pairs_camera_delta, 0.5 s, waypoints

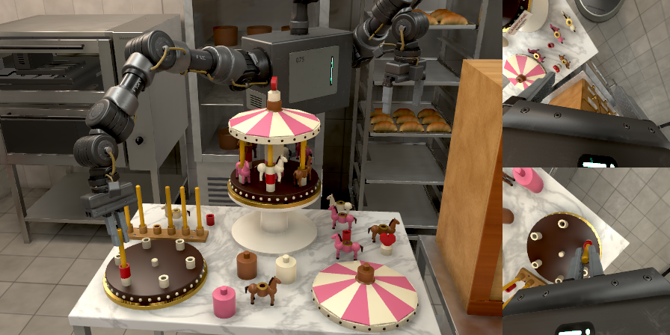R -299 163 1126, 20 96 22, -71 29 -64, 11. L 411 -171 1345, 2 92 40, 83 -24 51, 110. Base. Camera 755, -2 -92 -40

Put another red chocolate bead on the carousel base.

R: position x=+1 y=+1 z=+0 rotation rx=+0.0 ry=-0.2 rz=+0.4 grip=+13 | L: position x=+0 y=+0 z=+0 | base forward=+0 left=+0 turn_left=+0.0
